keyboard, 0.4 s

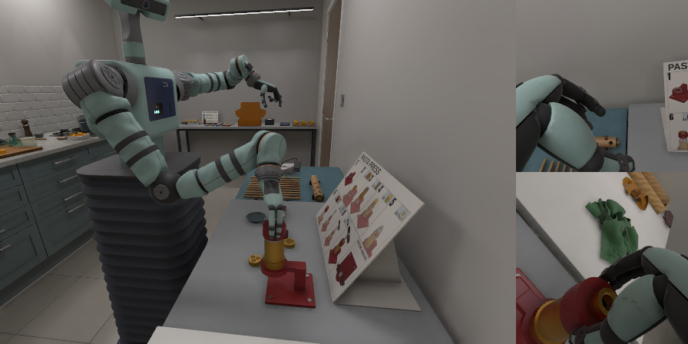R 35 316 525, 0 100 1, -1 1 -100, 49, tips 12 6 104, 18 68 106, 3 68 105. L 59 59 1031, 19 87 -46, -92 0 -39, 34, tips 13 -7 105, 13 -71 105, 5 -36 62. Base. Camera 499, -1 32 95, 100 2 0

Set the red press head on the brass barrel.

R> f1 s1 e29 x15
